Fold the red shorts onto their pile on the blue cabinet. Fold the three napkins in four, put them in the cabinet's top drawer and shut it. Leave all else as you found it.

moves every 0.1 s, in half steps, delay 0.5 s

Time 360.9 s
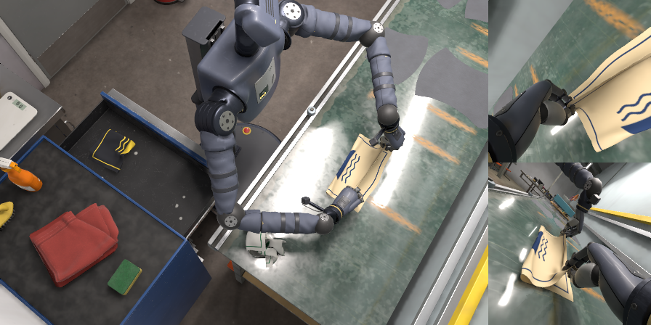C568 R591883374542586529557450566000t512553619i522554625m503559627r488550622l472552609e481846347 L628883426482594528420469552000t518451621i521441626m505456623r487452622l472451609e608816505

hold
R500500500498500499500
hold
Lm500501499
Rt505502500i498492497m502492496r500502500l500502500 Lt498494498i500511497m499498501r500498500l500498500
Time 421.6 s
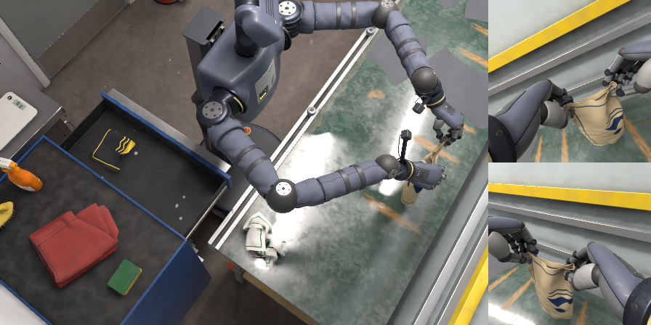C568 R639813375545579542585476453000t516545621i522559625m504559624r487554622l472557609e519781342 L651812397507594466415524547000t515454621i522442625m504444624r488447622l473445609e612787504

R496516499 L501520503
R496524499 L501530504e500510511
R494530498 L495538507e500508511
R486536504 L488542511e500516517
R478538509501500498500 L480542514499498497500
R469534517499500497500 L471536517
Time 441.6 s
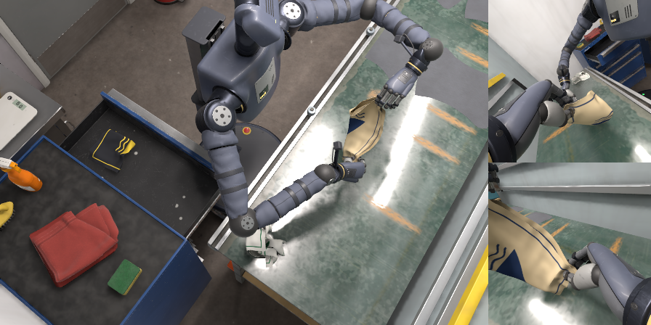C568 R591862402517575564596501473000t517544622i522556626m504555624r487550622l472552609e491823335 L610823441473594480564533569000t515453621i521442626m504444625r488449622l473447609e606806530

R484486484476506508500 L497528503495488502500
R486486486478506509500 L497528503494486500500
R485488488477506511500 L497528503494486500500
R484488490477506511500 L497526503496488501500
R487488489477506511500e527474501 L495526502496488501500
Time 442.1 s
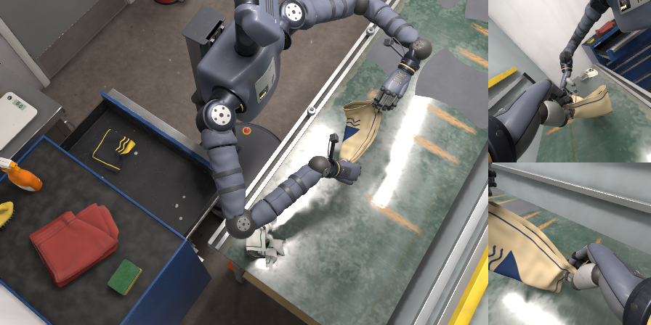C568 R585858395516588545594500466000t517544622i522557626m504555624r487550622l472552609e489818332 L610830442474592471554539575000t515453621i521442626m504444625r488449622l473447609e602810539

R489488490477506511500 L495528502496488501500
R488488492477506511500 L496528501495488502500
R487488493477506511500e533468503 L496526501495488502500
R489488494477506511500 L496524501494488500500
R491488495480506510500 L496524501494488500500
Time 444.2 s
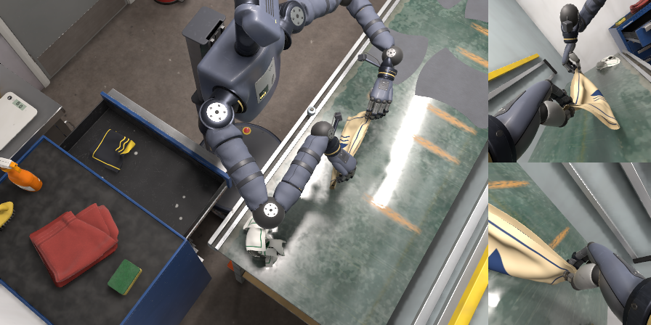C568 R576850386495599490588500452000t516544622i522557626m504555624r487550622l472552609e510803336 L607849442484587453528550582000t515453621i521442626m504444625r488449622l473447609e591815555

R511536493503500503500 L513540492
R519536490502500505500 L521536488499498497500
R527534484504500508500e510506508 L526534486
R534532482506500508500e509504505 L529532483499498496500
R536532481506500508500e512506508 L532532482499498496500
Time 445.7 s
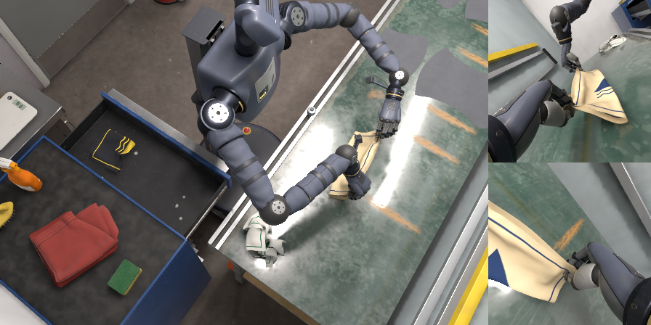C568 R591874378480598498586517453000t516544622i522557626m504555624r487550622l472552609e515812341 L623874434490586451528550582000t515453621i521442626m504444625r488449622l473447609e594830539

R532524482506500508500 L531524483498496495500
R529520483506500508500 L529518485
R524514487504500508500 L522514486499498497500
R516510491 L516510491
L508506496
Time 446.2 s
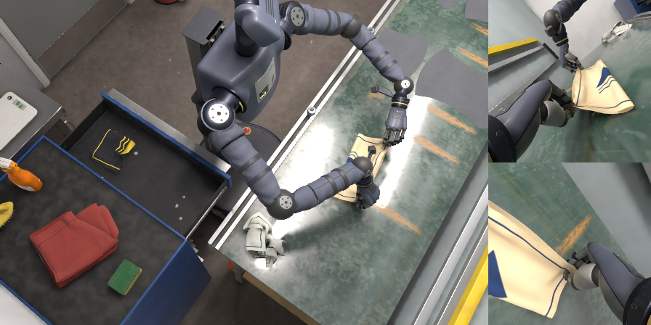C568 R599882373471596504584528454000t516544622i522557626m504555624r487550622l472552609e521815347 L631882429494586450528550582000t515453621i521442626m504444625r488449622l473447609e595834530

R501500498500500500500 L501500498501500498500
hold
R500500500
hold
Ri498487495 Lt502490496i500512496
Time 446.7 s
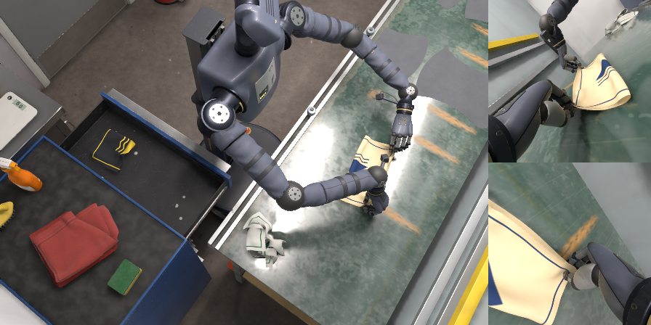C568 R606887370464593508582536455000t516544622i522557626m504555624r487550622l472552609e528817354 L638887425497586448528550582000t515453621i521442626m504444625r488449622l473447609e596837522

Rt500510496i498490496m500497499r500501500l500502500 Lt502493497i500511497m500503499
Rt499500500i499497498m500501500r500505500l500506500 L499500502t501494498i500510497
Rt499493502i499501500m500503501r500508500l499507500 Lt501497499i499507497m500502499r500498500l500498500
Rt499491502m500504501l501506500 Lt500504501i499503498m500499500r500495500l500495500
Rt499491502i500502500l501504500 Lt500509502i499499499m500498500r500493500l500494500
Rt500496501i500501500m500501500 Lt500510503m500497501l500494500
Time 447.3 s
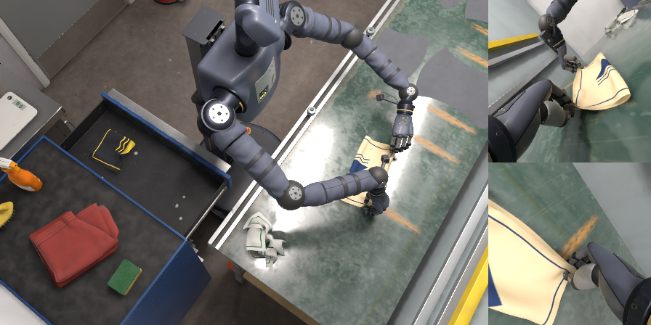C568 R607888369463593508582536455000t516544622i522557626m504555624r487550622l472552609e528817354 L638887425498586449528550582000t515454622i521442626m504444625r488449622l473447609e596837522

Rt500499500 Lt500509502
Rt500498500i500503500m500503500r500503500l500504500 Lt500507501i500496501m500496501r500496500l500495500
R503498499 Lt500504500
Rt500498500r500503500 L502498501
Li500499500
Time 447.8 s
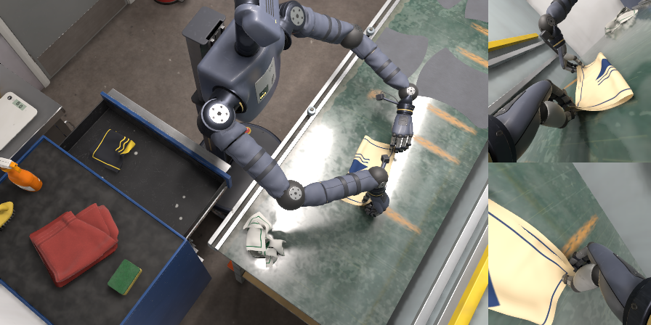C568 R607888369463593508582536455008t515535625i521558626m504558625r487558622l473560609e528817354 L638887425498586449528550582002t515460623i521443625m504443625r488443622l473442609e596837522

Rt500497500i500503500m500503500r500503500l500503500 Lt500502500i500497500m500497500r500497500l500497500
R500498500i500503500r500503500 L499500502t500503500r500497500
R503498499t500497500i500503500m500503500r500503500 L501498503i500497500m500497500r500497500
R506494496499500497500t500495500i500504500m500504500r500504500l500504500e503490499 L502492505503500499500t500505500i500496500m500496500r500495500l500496500
R506490494498500495500t500497500m500503500l500503500 L504488508504500499500t500503500i500497500r500497500l500498500
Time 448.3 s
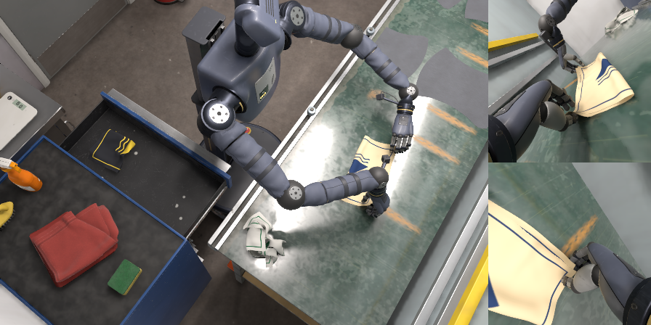C568 R607887369463593508582536455014t515533625i521561625m504561625r487561622l473564609e528817354 L639887425498586449528550582014t515468625i521439626m504439626r488439622l473436609e596837522

R506486494498498495500t500494500i500506500m500506500r500506500l500506500 L504484508506500500500t500506500i500494500m500494500r500494500l500494500
R504480495498496493500t500497500i500503500m500503500r500503500l500503500 L503478510508498501500t500502500i500497500m500497500r500498500l500498500
R503466497498488487500t500494500i500506500m500506500r500506500l500506500 L503466510512494502500t500505500i500495500m500495500r500495500l500495500
R503454499498480482500t501497500i500502500m500502500r500502500l500502500 L503458510516490503500t500502500i500498500m500498500r500498500l499498500e516458527
R499450502498476480500t501493500i500506500m500506500r500506500l500506500 L501452509518486504500t500505500i500496500m500496500r500495500l499495500e518452528
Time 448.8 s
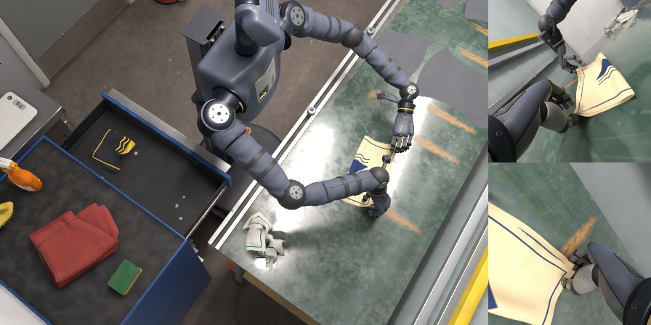C568 R608886368465593507582535455023t515528625i521565625m504566625r487566622l473568609e528816354 L639886426498586450529549582023t515472625i521435626m504435626r488434622l473432609e596837522

R499456504500476483500t500497500i500502500m500502500r500502500l500502500 L500454511517486506500e515454524
R501468503500474487500t500494500i500506500m500506500r500506500l500506500 L502460513511484510500l500497500
R501480504503470492500t500498500i500503500m500502500r500503500l500502500 L503466516504480514500
R500486506504468495500t500495500i500506500m500505500r500506500l500505500 L502468518501478515500
R501486509504470495500t500497500i500502500m500502500r500502500l500502500 L502470518501478515500i500499500m501499500
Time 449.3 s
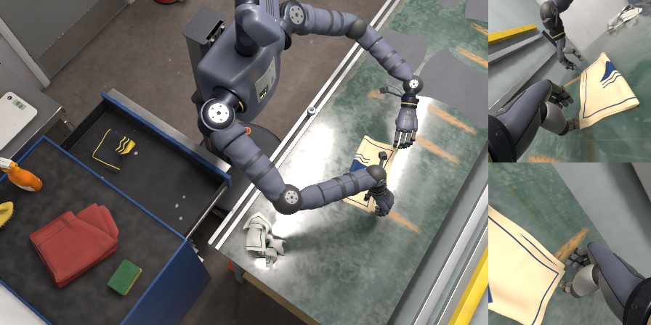C568 R610878368475597502590524464035t515522625i521572625m504572625r487572622l473574609e525813349 L640878429499591459523540589034t515477625i521429626m503429626r487428622l473427609e599830527

R499486510504470495500t500495500i500505500m500505500r500505500l500505500 L502470520501478515500
R498488512505468498500t500497500i500502500m500503500r500502500l500503500 L502470520501478515500
R500488513505468498500t500495500i500505500m500505500r500505500l500505500 L501470522501478515500
R500488513504470495500t500497500i500503500r500503500 L501472522501478515500
R499488515504470495500t500496500i500504500m500504500r500504500e496492494 L500474523501478515500
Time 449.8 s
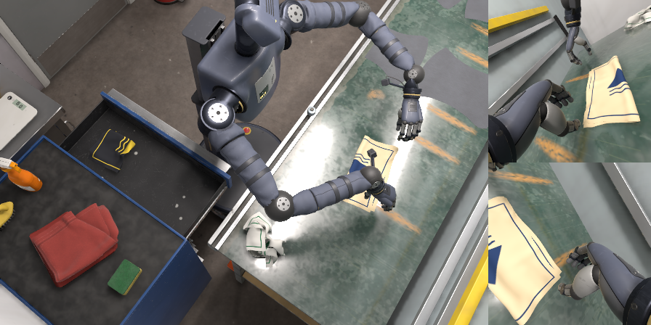C568 R610871369485599498598515490048t515516625i521579625m504578626r487579622l472581610e519810344 L640868433495594466502535594039t515480625i521426626m503426626r487425622l472423609e600821534

R498490518504470495500t500497500i500503500m500503500r500503500l500503500e499496497 L498474525501478515500t500501500
R498490518504470495500t500496500i500504500m500504500r500504500l500504499 L498474525499478515500
R497492520503470497500t500496500i500504500m500504500r500504500l501502499 L499476527501478515500
R496492522503470497500t500496500i500504500m500504500r500504500l500503499 L499478527501478515500
R498494525504468495500t500495500i500504500m500504500r500504500l500504499 L498480529501478515500
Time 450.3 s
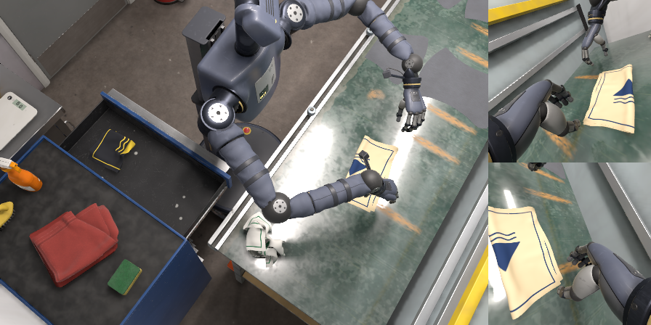C568 R610868372489599498597511519059t515510625i521584626m504584626r487584622l472587610e517810342 L641860439489593465477532592040t515480625i521426626m504425626r487425622l472423609e599815542

R497494527504468495500i500503500m500503500r500503500l500502499 L498482531501478515500
R494494528504470495500t500495500i500504500m500504500r500504500l500503499 L498482531501478515500r500499500l500499500
R494496528503470497500 L497484533501478515500
R496496528503470497500t500496500i500504500m500504500r500504500l499506498 L497486533501478515500
R496496530504470495500 L497488533501478515500
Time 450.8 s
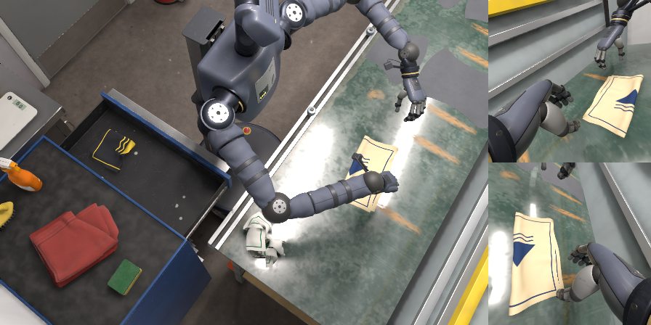C568 R610865378494600498588507547070t515505625i521589626m504589626r487590622l472591608e517811342 L640854446483591462454527585041t515481625i521426626m504425626r487425622l472423609e596808550

R495498532504470495500t500497500i500504500m500504500r500504500l500504498 L496490535501478515500
R493498532503472497500 L496492535502480513500
R494498530503474497500t500498500 L496494530502482511500
R496498522501480496500m500501500e510500508 L496496524501486509500
R497500516501486498500e507496505 L498498516500490506500
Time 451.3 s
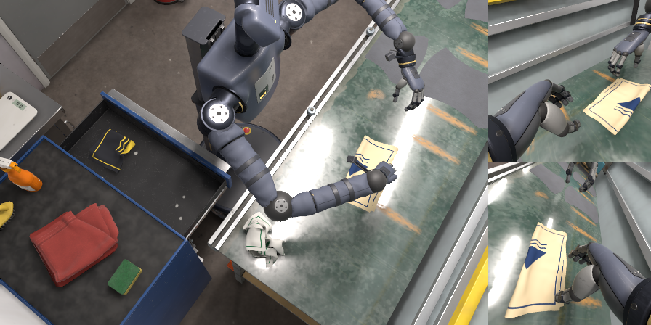C568 R609864386498600500571501570082t515498625i521595626m504595626r487595622l472595607e518813344 L639849455479589459434518573041t515481625i521426626m504425626r487424622l473422609e591803558

L499500508
hold
R500500500
hold
R501500503
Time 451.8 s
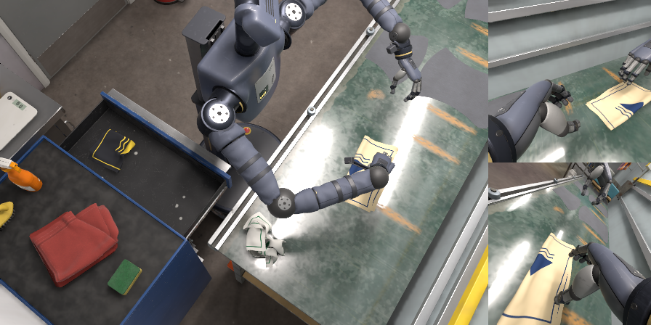C568 R608864393502600502553497585088t515495625i521598626m504598626r487598622l473596606e521815347 L638848463476587456421510561041t515481625i521426626m504425626r487424622l473422609e586798564

R503506510500498500500
R506516519
R509526529500496500500
R513534536497494501500
R512542538497492501500
R511548534498492499500
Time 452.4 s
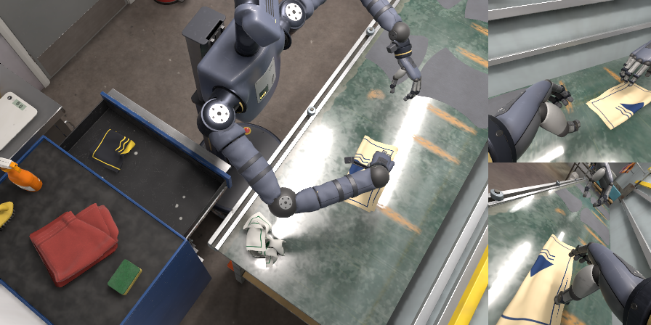C568 R608864394501600503551497586088t515495625i521598626m504598626r487598622l473597606e522815348 L638848463476586456421509560041t515481625i521426626m504425626r487424622l473422609e585798565

R507552522498494499500
R502554511499494502500
R501552504
R501548503
R501538498e499512508
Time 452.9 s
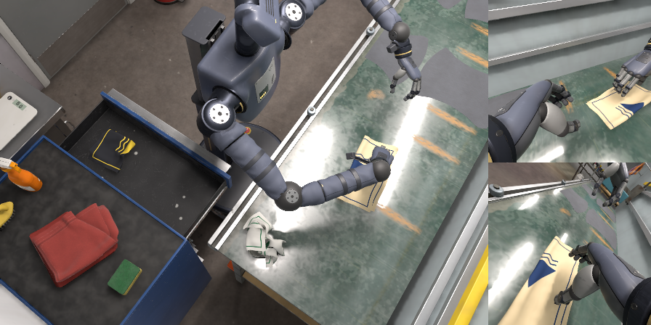C568 R610873403500600501546499589088t515495625i521598626m504598626r487598622l473597606e527819354 L638848463476586456421509560041t515481625i521426626m504425626r487424622l473422609e585798565

R500528500
R498514499
hold
hold
hold
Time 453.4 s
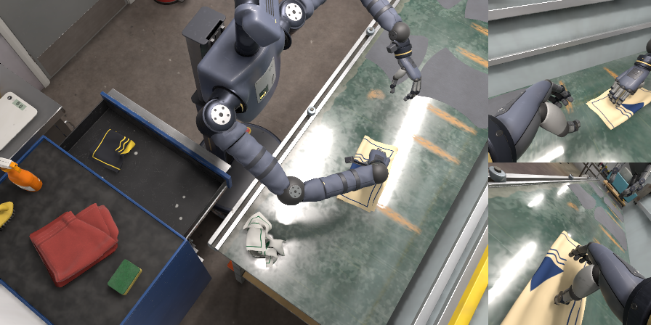C568 R611886405499600501543499590088t515495625i521598626m504598626r487598622l473597606e529825361 L638848463476586456421509560041t515481625i521426626m504425626r487424622l473422609e585798565

R500500500
R500504500
R500506500
R500506500
R500506500
R500506500
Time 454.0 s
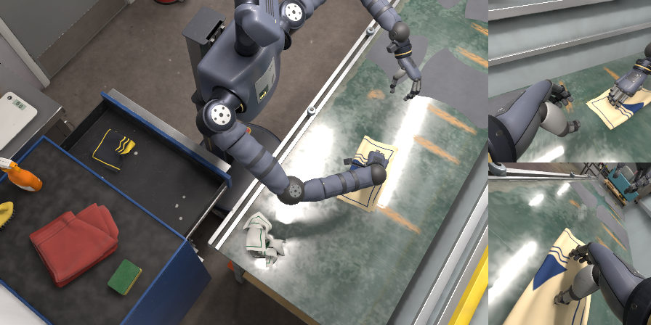C568 R611889405500600501543499590088t515495625i521598626m504598626r487598622l473597606e529827361 L638848463476586455421509560041t515481625i521426626m504425626r487424622l473422609e585798565

R500508500
Rm500501500
hold
R498508499t500501500
hold
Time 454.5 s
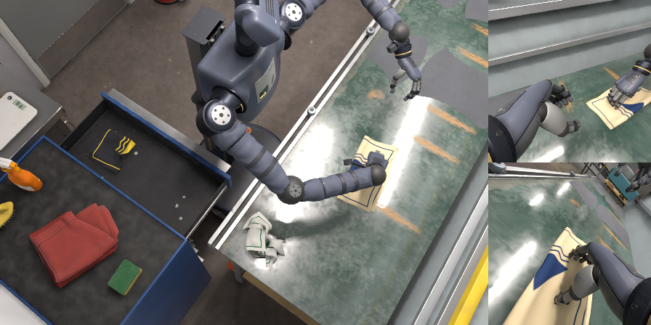C568 R611891405500600501544499590088t515495625i521598626m504598625r487598622l473597606e529827362 L638848463476586455421509560041t515481625i521426626m504425626r487424622l473422609e585798565

hold
Rt500501500
hold
Rt500507501i500497500m500498500r500495500l500497501
R498508499t501521502i499490501m500494500
Rt501535500i499483501m500490500r500495500
R498510499t502534499i499484501m500490500r500497500l499500500
R499510502500500500500t502530496i500486500m500491500r500495500l499500500
Rt500478498i501511498m500504500r500501500l499504499
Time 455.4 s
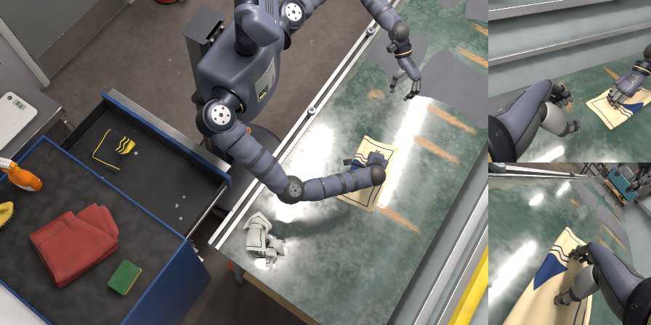C568 R611891405500600501544499590089t515494624i521598626m504598625r487598622l473597606e529827362 L638848463476586455421509560041t515481625i521426626m504425626r487424622l473422609e585798565

R503502499t499466499i501515498
Rt499469500i501518498
Rt500483498i500507499m500502500
Rt500499500i500499500
R497500501t500502501
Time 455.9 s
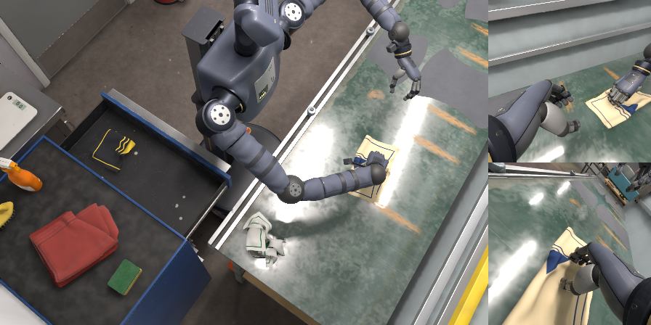C568 R612891405500600500544499590037t516531624i520580627m504586625r487591622l473590609e529827362 L638848463476586455421509560041t515481625i521426626m504425626r487424622l473422609e585798565

Rt500504501l500502499
Rm500501500
R500504500
hold
R500506500
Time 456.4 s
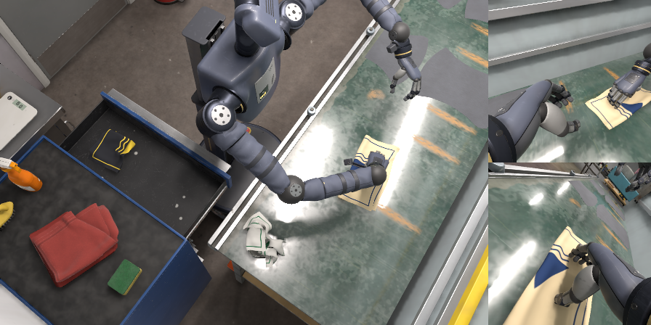C568 R612891405500600501544499590083t515496624i521595625m504593625r487594622l472593608e530827362 L638848463476586455421509560041t515481625i521426626m504425626r487424622l473422609e585798565

Rt500501500
Rm500501501
hold
Ri500497501m500499501l499501500
R498508499t500506501i500495501r500493500l499496501
Rt500517501i500490501m500495500
Rt501528499i499486500m500492500l500497501
Rt502530498i499486500m500491500
R500508500t502530494i499485498m500489499r500495500l500496500
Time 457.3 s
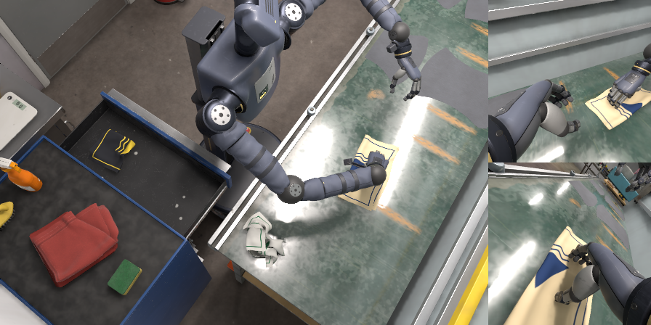C568 R612891405501600501544499590079t515499624i521594625m504593625r487594622l473593608e529827362 L638848463476586455421509560041t515481625i521426626m504425626r487424622l473422609e585798565

Rt501518495i500486497m500487498r500488500l500490500
Rt500506498i500491498m500491499r500490500l500492500
Rt499487503i501504501m500501501r500498500l500499500
Rt499474504i501516502m500510502r500508500l500506500
Rt499473503i501518501m500511501r500510500l500508500
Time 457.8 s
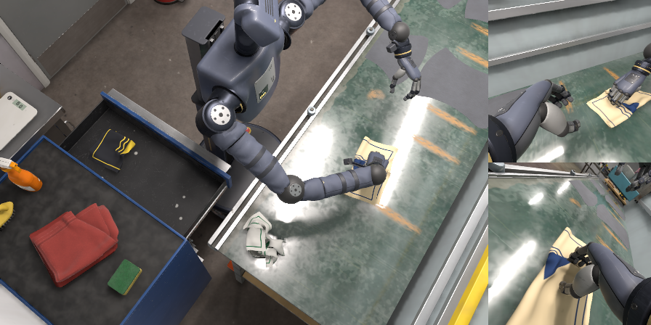C568 R612891405500600500544500590041t516525624i520578626m504585625r487587622l472589609e529827362 L638848463476586455421509560041t515481625i521426626m504425626r487424622l473422609e585798565

Rt499478501i500517500m500510500
Rt500483500i500509500m500507500
Rt500488499i500502500
Rt500496500i500498500
Rt500509500i500496500m500499500r500496500l500496500
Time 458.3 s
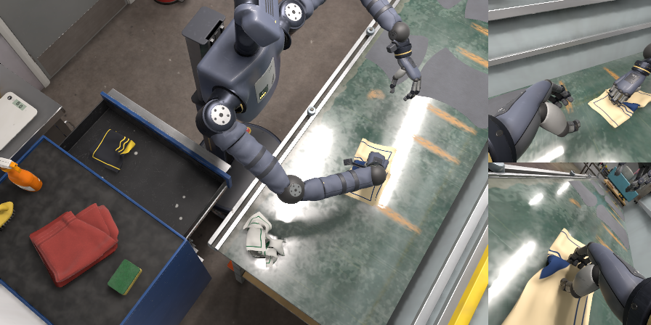C568 R612891405501600501544499590034t516527623i521573625m504578625r487580622l472583609e529828362 L638848463476586455421509560041t515481625i521426626m504425626r487424622l473422609e585798565

Rt501525499i500490500m500495500
R498508499t502537495i499484499m500491499
Rt503538492i499482498m500489499r500497500l500497500
Ri500484498m500488499r500492500l500493500
Rt500508499m500490500r500489500l500491500
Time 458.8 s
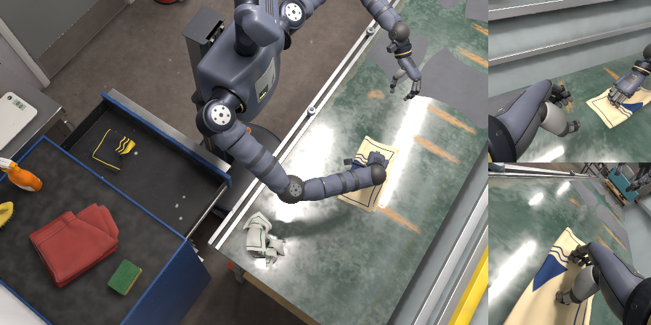C568 R612891405500600501544499590071t515502624i521587625m504588625r487587622l472589609e530827362 L638848463476586455421509560041t515481625i521426626m504425626r487424622l473422609e585798565

Rt499496502i500497500m500495500r500492500
Rt498484505i500506501m500502501r500499500l500499500
Rt498475506i500513502m500507502r500505500l500504500
Rt499475505i500514502m500508502r500506500l500506500
Rt499478503i501513502m500507502
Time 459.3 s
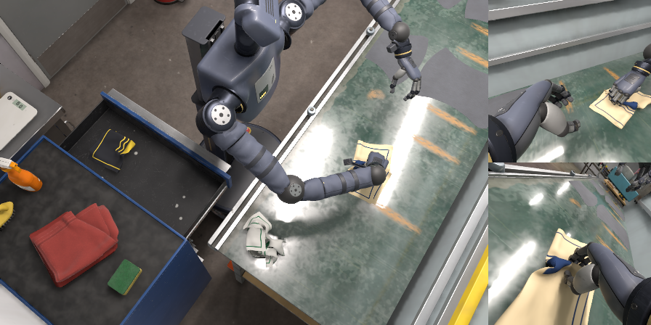C568 R612891405500600501544499590011t518545617i520567623m504574623r487579622l472580610e529828362 L638848463476586455421509560041t515481625i521426626m504425626r487424622l473422609e585798565

Rt500483501i501508501m500505501
Rt500486500i500502500
Rt500494500m500501500r500499500
R499508497t500508500i500497500m500499500r500496500l500495500
Rt501525497i500491499m500495499
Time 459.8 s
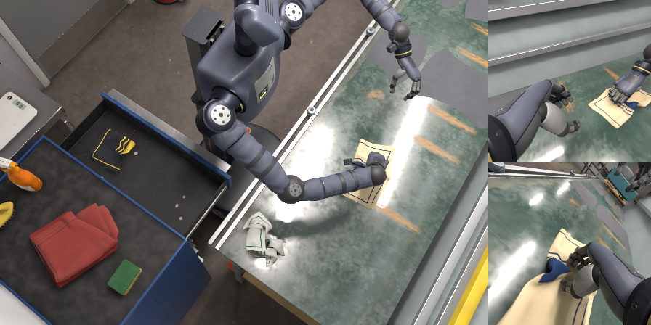C568 R612891405501600501544499590036t515525623i521575625m504576625r487577622l472580609e529828362 L638848463476586455421509560041t515481625i521426626m504425626r487424622l473422609e585798565

Rt503537492i500485498m500491498
Rt504537489i499483497m500490498r500498500l501498500
Rt503524491i499485497m500490498r500494500l501495500
R498506499t500505500i500493499m500493500r500492500l500492500
R498506499t498493505i500499501r500491500l500492500
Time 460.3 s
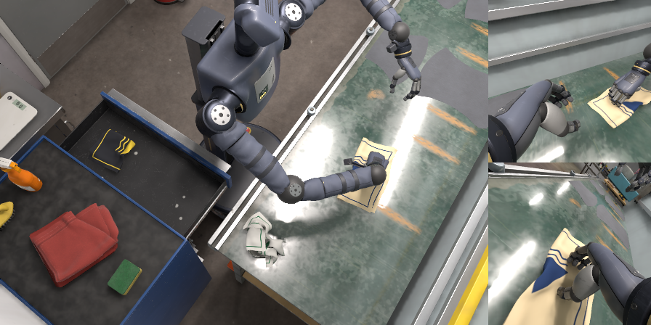C568 R612891405500600500544499590053t515511624i521579625m504579625r487577622l472579609e529827362 L638848463476586455421509560041t515481625i521426626m504425626r487424622l473422609e585798565

Rt498490505i500501501m500498501r500493500l500493500
R498508499t499491504m500499501r500494500l500494500
Rt499492503i500503501m500499501
R499508497t499493503m500501502r500499500l500499500
Rt499489503i501506502m500504502r500504500l500504500
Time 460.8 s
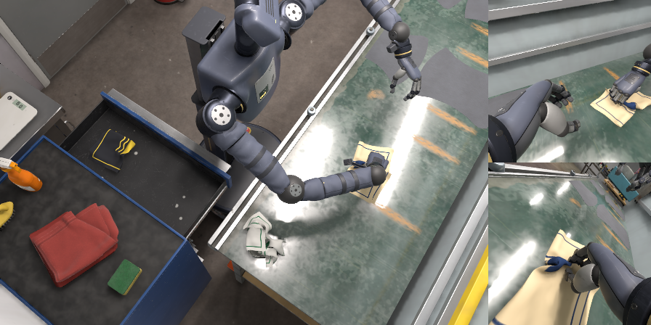C568 R612891405500600501544499590001t518548616i520563623m504567623r487571622l473573609e529828363 L638848463476586455421509560041t515481625i521426626m504425626r487424622l473422609e585798565

Rt499484503i501508502m500506501r500509500l500509500
R499510497t499484502i501508501m500507501r500509499l500509500
Rt499485502i500508501m500507501
R498510499t500488502i500507501m500505501
R499508497t500490502i500505501m500504501
Rt500494502
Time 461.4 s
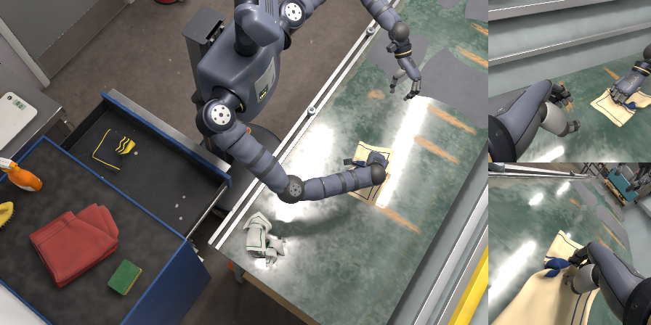C568 R612891405501600501544499590012t516538622i520564624m504564624r487563622l472565610e529828363 L638848463476586455421509560041t515481625i521426626m504425626r487424622l473422609e585798565

Rt501506500i500497500m500499500r500495500l500495500
Rt502520496i500489498m500494499
Rt503532489i500483495m500491497
R498508499t503530489i499484495m500490497r500497500l500497500
Rt502520492i499488497m500493499r500496500l500496500
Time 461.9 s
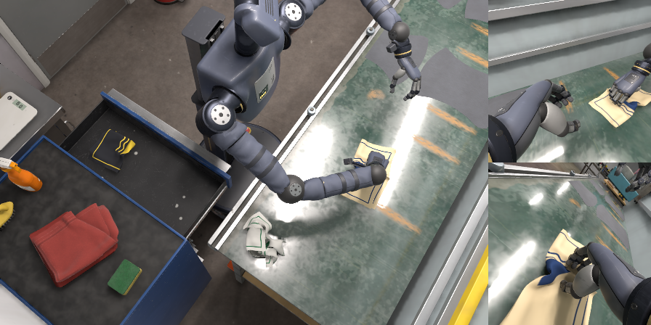C568 R612891405500600501544499590036t515522624i521573626m504573625r487572621l472574610e530827363 L638848463476586455421509560041t515481625i521426626m504425626r487424622l473422609e585798565

Rt501506498i500494499m500496500
R500506500t501502500i500494499r500496500l500496500
Rt500498502i500496500r500496500l500496500
R498508499t499495503i500498501m500499501
Rt499493503i500500501m500500501
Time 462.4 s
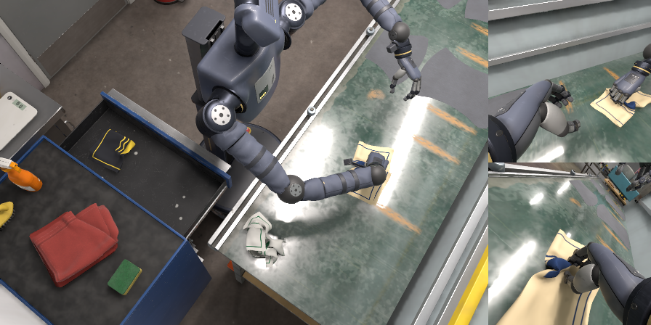C568 R612891405500600500544500590002t517547618i521561622m504565623r487567621l472569610e529828363 L638848463476586455421509560041t515481625i521426626m504425626r487424622l473422609e585798565

Rt499493503
R499510497t499488504i500503501m500502501r500502500l500502500
Rt500493503r500498500l500498500
Rt500501500i500499500m500500501
Rt501508498i500496499m500498500
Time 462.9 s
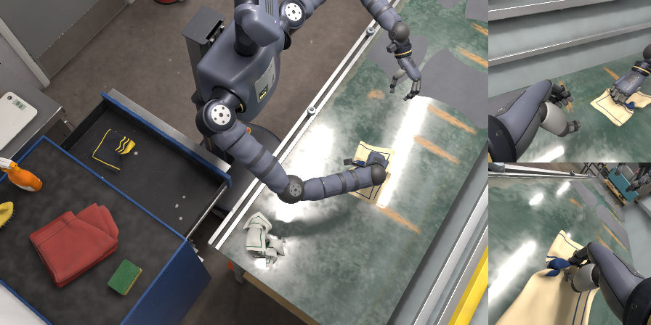C568 R612891405501600501544499590002t516544620i521559624m504562624r487561621l472563610e529828363 L638848463476586455421509560041t515481625i521426626m504425626r487424622l473422609e585798565

Rt501507498r500498500
Rt502515494i500492497m500496498l501499500
Rt503521490i500488496m500494498
R498508499t503523488i499486495m500493498r500499500l500499500
R498508499t503523488m500494498
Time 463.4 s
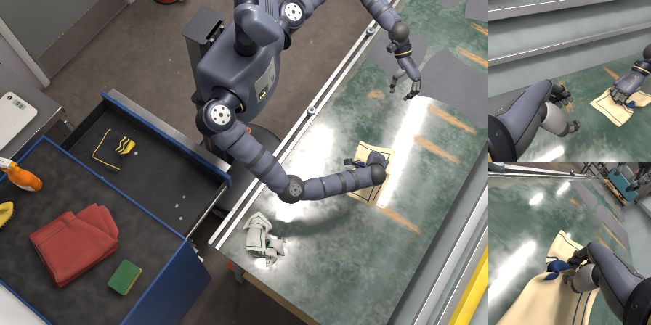C568 R612891405501600501544499590008t515538623i521560624m504562625r487559621l472561610e529828363 L638848463476586455421509560041t515481625i521426626m504425626r487424622l473422609e585798565

Rt503523488i499485494m500493497r500498500l500499500
Ri500484494l500498500
Rt504523488
Rm501492497r501498500
Rt503524487
Ri499483493l500499500
hold
Rt503524487r500498500
hold
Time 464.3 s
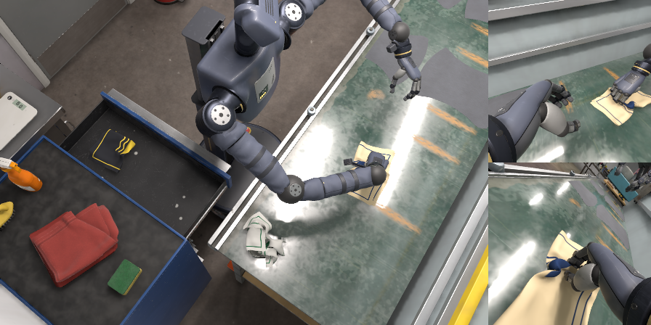C568 R612891405501600501544499590000t516545621i521558624m504559624r487557622l472558610e529828363 L638848463476586455421509560041t515481625i521426626m504425626r487424622l473422609e585798565

hold
Rr500498499
hold
R496506499
R496502499
R498494499497500501500
R500488500497500501500
R500482500
R500478500t503524487i497483493
R501478498
R500480500
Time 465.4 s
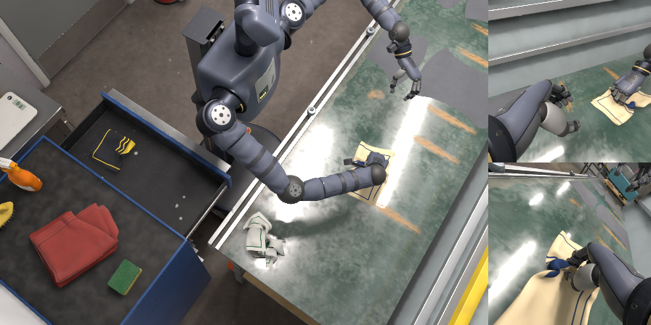C568 R612891405500600501544499590000t516545621i523558625m504559624r487556622l472557610e529828362 L638848463476586455421509560041t515481625i521426626m504425626r487424622l473422609e585798565

R500482500m500491497l500499500
R500482500
R500486500t503525487
R500490500i498482493r500499500
hold
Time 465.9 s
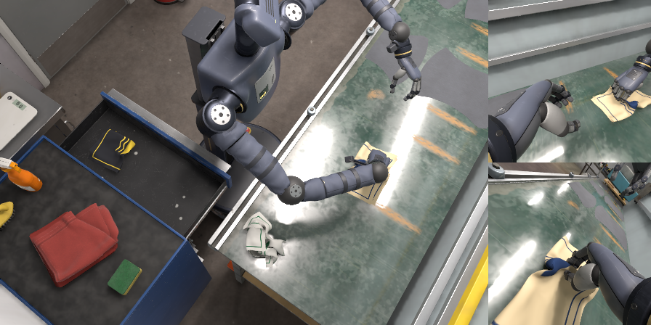C568 R612886405500600500544500590000t516545621i522558625m504559624r488555622l472557610e529825361 L638848463476586455421509560041t515481625i521426626m504425626r487424622l473422609e585798565

hold
Rt504526486i499481492m501491496r500499500l500499500
hold
hold
Rr500499500
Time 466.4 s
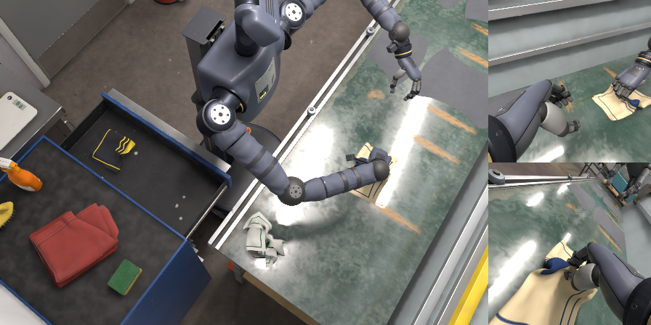C568 R612882405500600500544500590000t516545621i521559625m504559625r488555622l472556610e529824360 L638848463476586455421509560041t515481625i521426626m504425626r487424622l473422609e585798565

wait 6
R500494500
R500488500
R500482500
R498480499
R498476499
R500472500499502502500
R500470500
R500470500
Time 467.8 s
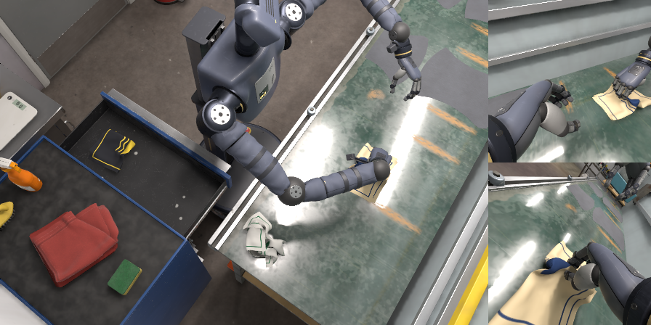C568 R612881405500600500544500590000t515545622i521559625m505559625r487554622l472555610e530823359 L638848463476586455421509560041t515481625i521426626m504425626r487424622l473422609e585798565

R500474500e501482492
R500476500500502500500
R500482500
R499488502
R500492500
